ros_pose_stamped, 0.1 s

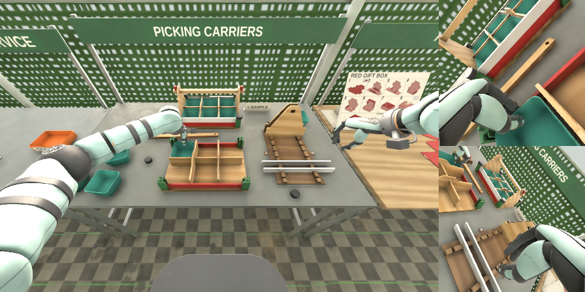R 439 -364 243, 0 0 -100, 94 34 0, 15, tips 12 25 104, 18 53 105, 3 53 105. L 618 162 56, -17 0 -98, -98 -5 17, 5, tips 13 -29 105, 18 -45 106, 3 -48 105. Base. Head 0 42. Camera 135 -1 578, 66 0 -75, 0 -100 0
right_pose: {position: {x: 0.4386, y: -0.3636, z: 0.2428}, orientation: {x: 0.573, y: 0.820, z: 0.002, w: 0.000}}
right_gripper: {position: 0.0155}
right_thumb: {thumb_x: 0.0123, thumb_y: 0.0251, thumb_z: 0.1043}
right_index: {index_x: 0.0180, index_y: 0.0533, index_z: 0.1051}
right_middle: {middle_x: 0.0029, middle_y: 0.0531, middle_z: 0.1050}
left_pose: {position: {x: 0.6185, y: 0.1616, z: 0.0555}, orientation: {x: 0.724, y: -0.685, z: -0.062, w: 0.062}}
left_gripper: {position: 0.0055}
left_thumb: {thumb_x: 0.0125, thumb_y: -0.0286, thumb_z: 0.1048}
left_index: {index_x: 0.0176, index_y: -0.0452, index_z: 0.1064}
left_middle: {middle_x: 0.0031, middle_y: -0.0481, middle_z: 0.1050}
base: {forward: 0.0000, left: 0.0000, turn_left: 0.000}
head: {pan: -0.001, tilt: 0.734}

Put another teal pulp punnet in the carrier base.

right_pose: {position: {x: 0.4385, y: -0.3636, z: 0.2428}, orientation: {x: 0.572, y: 0.820, z: 0.001, w: 0.001}}
right_gripper: {position: 0.0152}
right_thumb: {thumb_x: 0.0122, thumb_y: 0.0254, thumb_z: 0.1042}
right_middle: {middle_x: 0.0029, middle_y: 0.0536, middle_z: 0.1055}
left_pose: {position: {x: 0.6184, y: 0.1619, z: 0.0558}, orientation: {x: 0.724, y: -0.685, z: -0.062, w: 0.062}}
left_gripper: {position: 0.0190}
left_thumb: {thumb_x: 0.0126, thumb_y: -0.0226, thumb_z: 0.1042}
left_index: {index_x: 0.0177, index_y: -0.0565, index_z: 0.1060}
left_middle: {middle_x: 0.0031, middle_y: -0.0547, middle_z: 0.1050}
base: {forward: 0.0001, left: 0.0001, turn_left: 0.000}
